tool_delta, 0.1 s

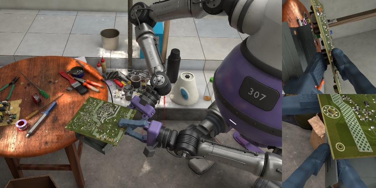R -37 745 605, -61 48 -63, -75 -10 66, 1. L -38 672 562, -94 1 33, -1 -100 -1, 9. Camera 835, 2 69 73, 100 -3 0

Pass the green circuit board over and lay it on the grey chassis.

R501500500500500500499 L501495500499499500491
